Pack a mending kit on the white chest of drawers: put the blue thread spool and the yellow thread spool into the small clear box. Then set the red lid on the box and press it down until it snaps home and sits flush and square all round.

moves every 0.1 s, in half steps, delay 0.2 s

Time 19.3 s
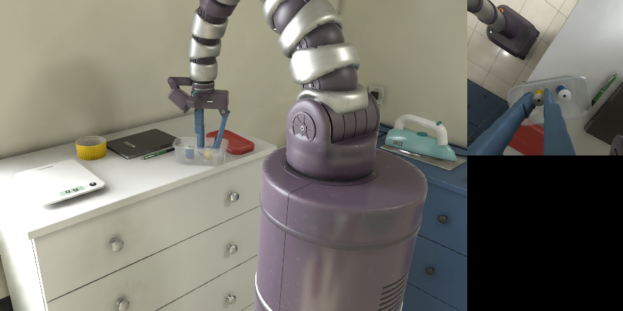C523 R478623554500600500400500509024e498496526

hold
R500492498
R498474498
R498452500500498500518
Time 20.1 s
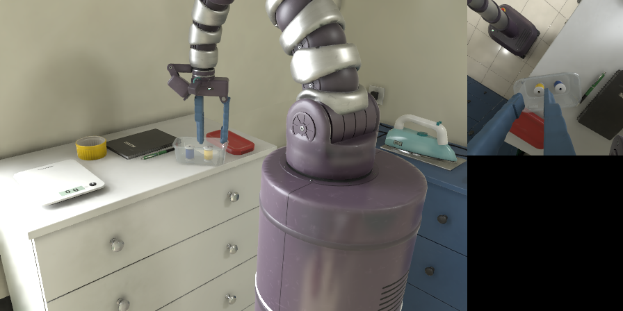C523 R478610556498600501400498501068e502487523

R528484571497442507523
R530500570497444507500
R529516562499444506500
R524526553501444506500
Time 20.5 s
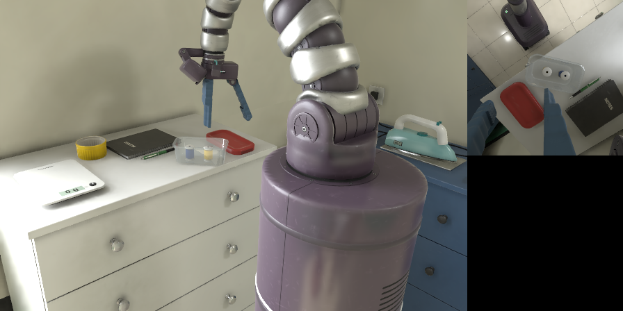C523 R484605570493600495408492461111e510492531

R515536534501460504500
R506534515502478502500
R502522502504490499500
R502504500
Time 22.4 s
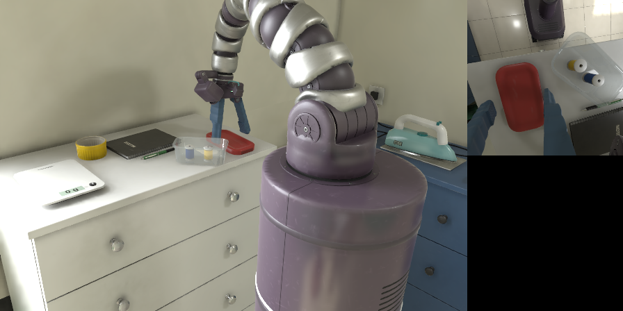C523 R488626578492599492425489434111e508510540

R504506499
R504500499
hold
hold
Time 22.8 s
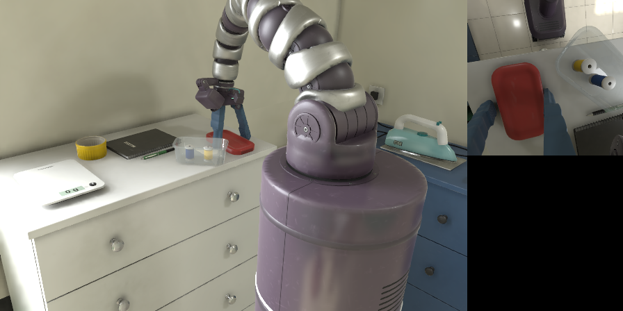C523 R488629578492599493425489434111e508513541

R500496498500500500460
R500496498500500500460
R500496498500500500460
R499496496500500500460
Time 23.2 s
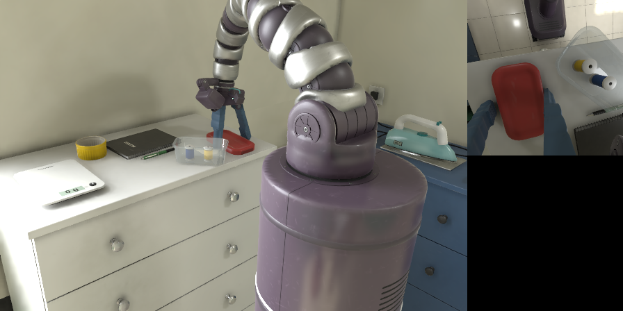C523 R489629578492599493425489434101e508513541

R499496496500500500490
R500496498500500500490
R500496498500500500490
hold
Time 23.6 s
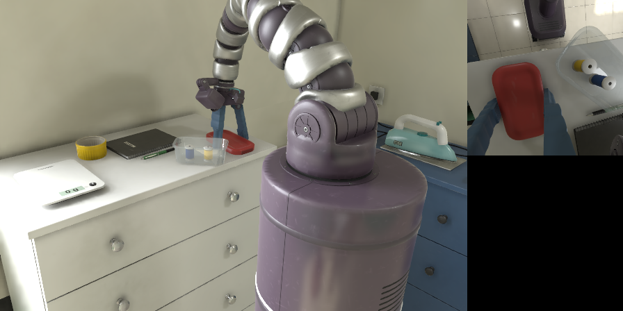C523 R488629578492599492425489434099e508513541

hold
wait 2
R500470498
R499438496502498500500
R499410490500494498500
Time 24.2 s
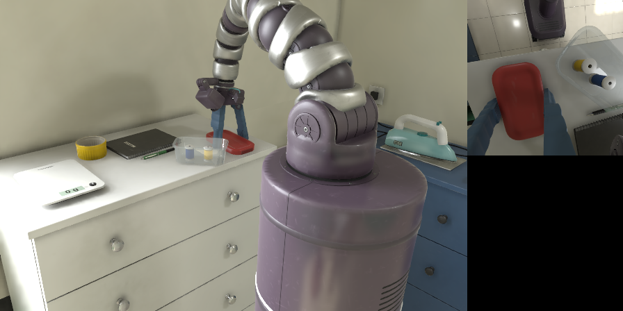C523 R488627578491599493425489434099e509511540

R495400482497488496500
R483412456501468492500
R473440425502450486500
R466466402502442484500
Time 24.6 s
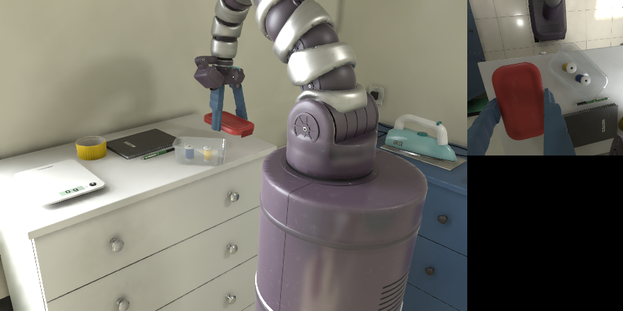C523 R487608573495600495434493426099e509495534

R464488394500442484500
R464496394500442484500
R465500400500444486500
R475510423501460490500
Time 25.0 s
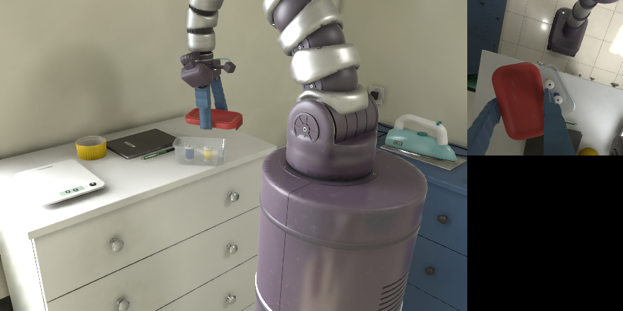C523 R479604552510600500471502404099e496484519

R485518450499480494500
R492516475498492498500
hold
hold
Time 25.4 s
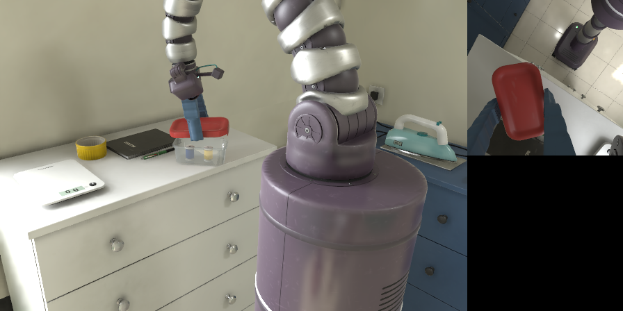C523 R474607540515599503491504401099e487484511

R502496498
R502500498
R504516497
R504530499
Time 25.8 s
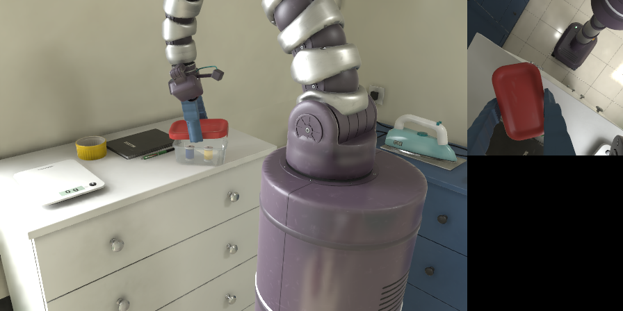C523 R474608540515599502491504400099e488484511

R504528499500500502500
R502518500
R500510500
R502506498
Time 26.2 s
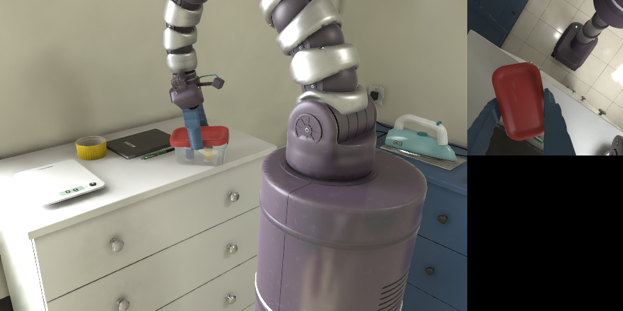C523 R475614540515599502491503400099e487489513

R508502497
R514498496
R514502498499500508500
R508506499500500514500
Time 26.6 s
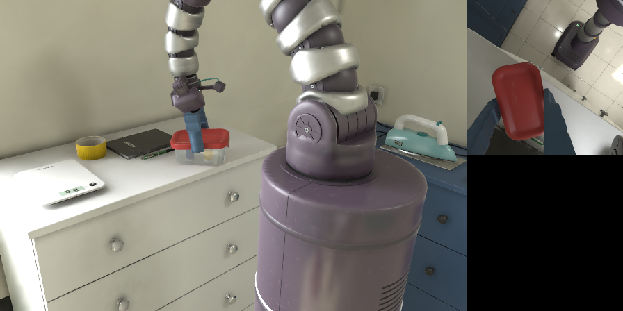C523 R476615540514599502491504400099e487489513

R503504506
R502498512499500504500
R499496508492500501500
R501494504488500502500
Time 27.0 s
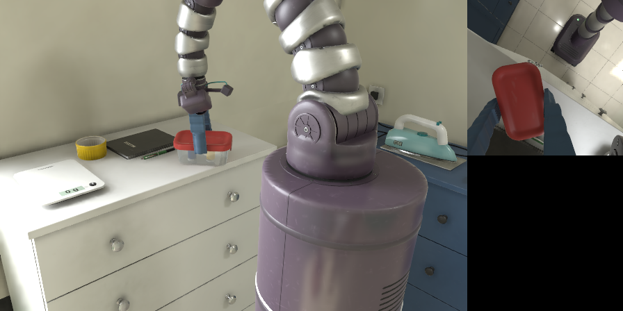C523 R477617541507600502491502400099e494490516

R498496502484500500500
R502496502484500500500
R502500500
R502504498500500500500
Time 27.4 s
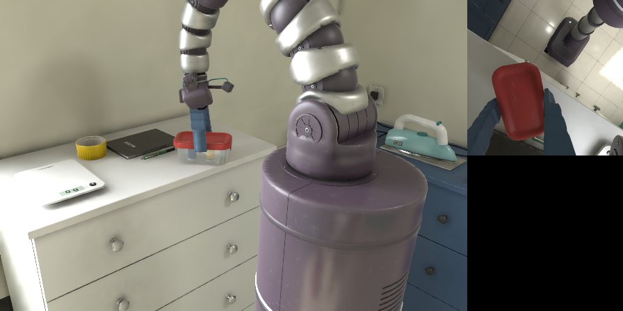C523 R477616543506599489491490401099e497493523

R500506498
R500508498
R500510498
R502512498
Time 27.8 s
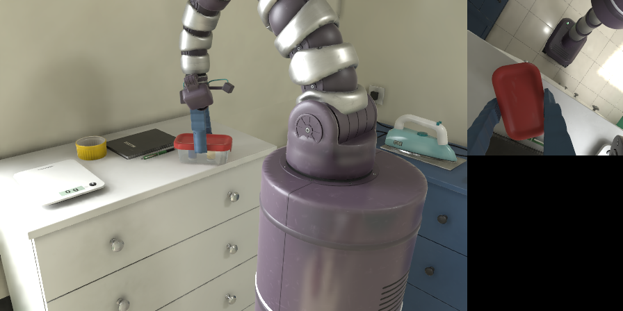C523 R477617543506599490491491401099e497494523

hold
hold
R502502498
R502494498
R501488496
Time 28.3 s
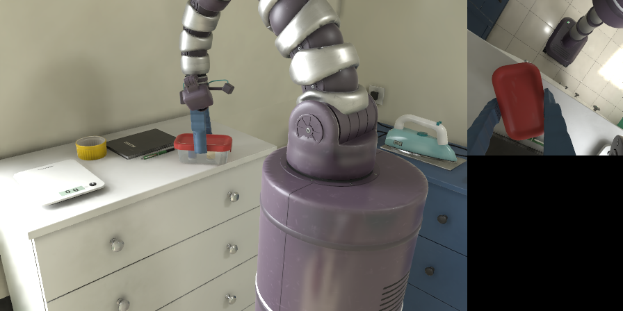C523 R477618543506599490491490401099e497494523

R499484496
R500486498
hold
hold
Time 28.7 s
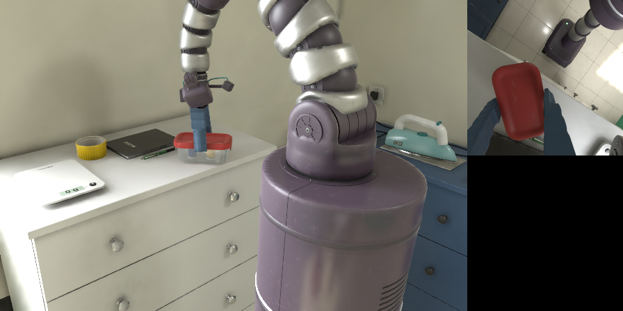C523 R477616542506599489491489401099e497493523

hold
hold
R502502498
R502506498
R500506500
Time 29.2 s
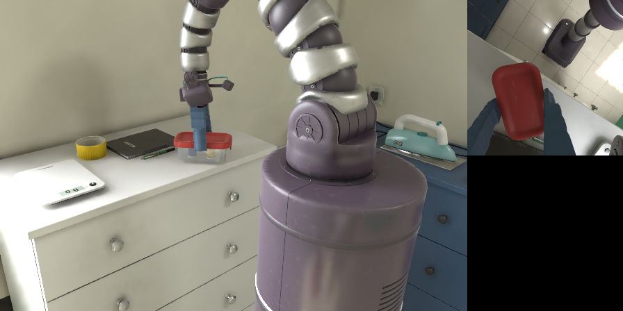C523 R477616542506599489491489401099e497493523

R500502500500500500512
hold
R500498498
hold
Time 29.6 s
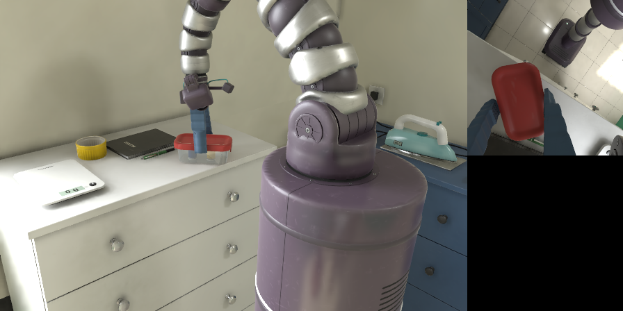C523 R477617543506599488491489401112e497494523

R500494498
R501478496
R501460494
R501438494
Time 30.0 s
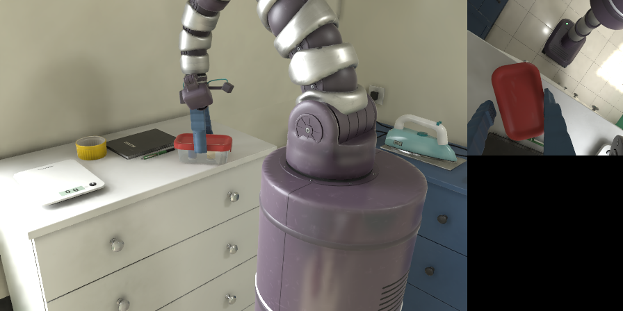C523 R477616542506599489491489401112e497493523

R501420494
R499414496
R500416498
R501434496
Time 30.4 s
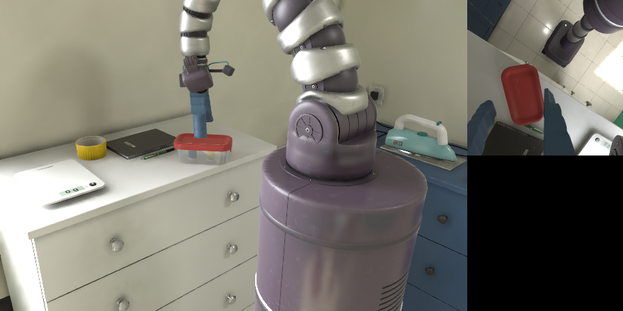C523 R477600542506599490490490401112e500482518

R499452496
R501476496
R501492496
hold
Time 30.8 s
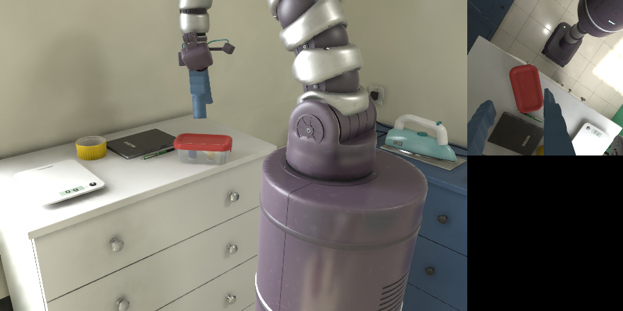C523 R477590542506599489491490401112e502476515

hold
hold
hold
hold
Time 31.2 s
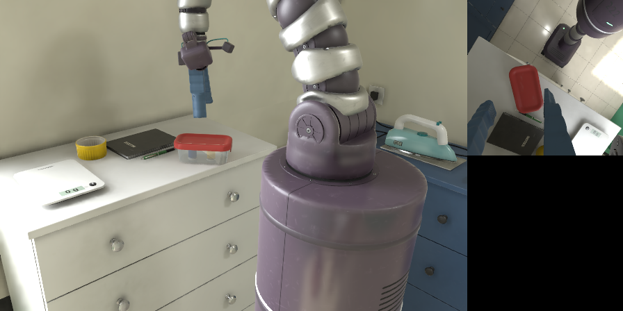C523 R477590542506599488491489401112e502476515

hold
hold
hold
hold
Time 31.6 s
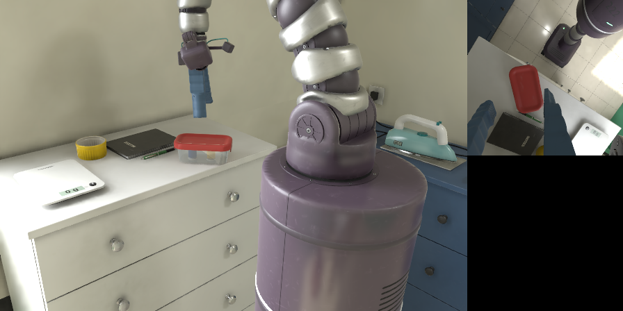C523 R477590542506599488491489401112e502476515

hold
hold
hold
hold
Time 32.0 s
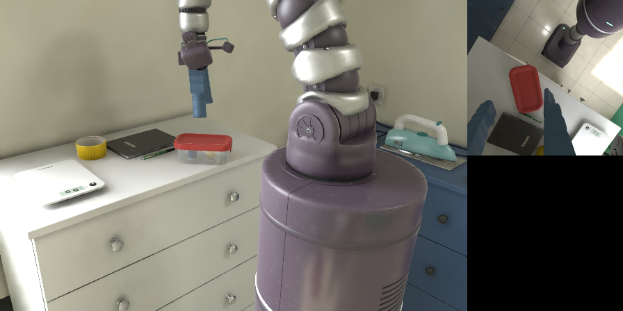C523 R477590542506599488491489401112e502476515

done
